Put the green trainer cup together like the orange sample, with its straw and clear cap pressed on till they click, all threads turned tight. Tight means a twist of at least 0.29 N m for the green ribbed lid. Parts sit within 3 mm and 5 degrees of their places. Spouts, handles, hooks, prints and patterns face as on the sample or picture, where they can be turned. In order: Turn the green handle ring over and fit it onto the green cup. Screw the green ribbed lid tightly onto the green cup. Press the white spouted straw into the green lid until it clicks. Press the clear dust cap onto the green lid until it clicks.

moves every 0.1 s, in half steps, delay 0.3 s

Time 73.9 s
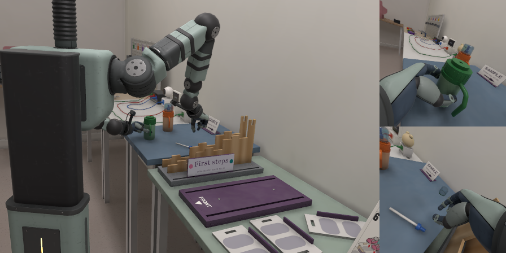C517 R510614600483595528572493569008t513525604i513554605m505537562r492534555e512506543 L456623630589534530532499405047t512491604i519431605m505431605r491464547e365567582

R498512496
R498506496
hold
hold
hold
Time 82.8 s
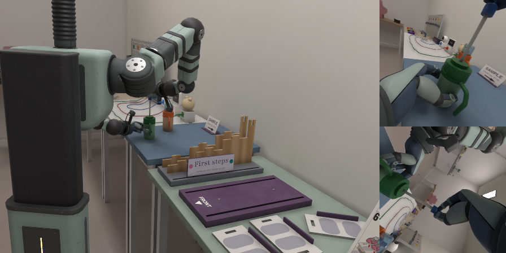C517 R458583630496535594400494498000t513532604i514548605m505538553r491536547e499509559 L455623630589534530532499405047t514491604i519431605m505431605r491464547e365567582

R497544498r500500499
R496540495500500500500
R498536496
R498530499
R497524498500500507500
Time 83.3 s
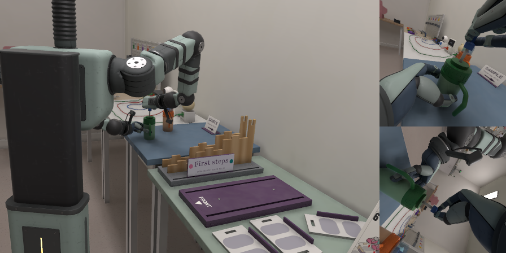C517 R458597631496536593400494498000t514533604i513548605m505538553r491536547e500521564 L455623630589534530532499405047t513491604i519431605m505431605r491464547e365567582

R498518496501500513500
R500520497499500514500
R501524498498500513500
R501528498498500513500
R501534498496500512500t506525487
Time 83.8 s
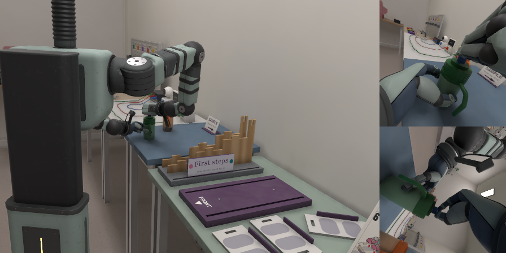C517 R458602631494534594401488498000t511533604i513548605m505538553r491536547e501528566 L455623630589534530533499405047t512490604i519431605m505431605r491464547e365567582

R501534498495500506500
R501530498
R498516499492500484500
R498500499494500471500
R498492499497500470500
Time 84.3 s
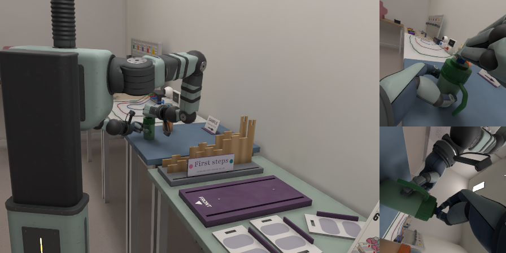C517 R458603631489532594403475497000t507535603i513550606m505538553r491536547e503537566 L455623630589534531533499406047t512490604i519430605m505431605r491464547e366568582

R498486499498500479500
R498488496499500487500
R498490496
hold
hold
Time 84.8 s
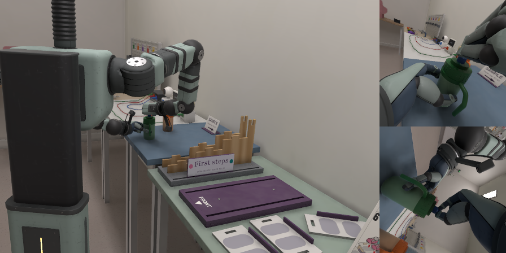C517 R458601631496536593400494498000t511534603i513549605m505538553r491536547e500525566 L456623630589534530532499405047t513491604i519431605m506431605r491464547e365567582

R498498499
Rt501519491i504479490
Rt500507498i501492498
R498498496499502502500t500499500i500501500
hold
R497498498i500501500
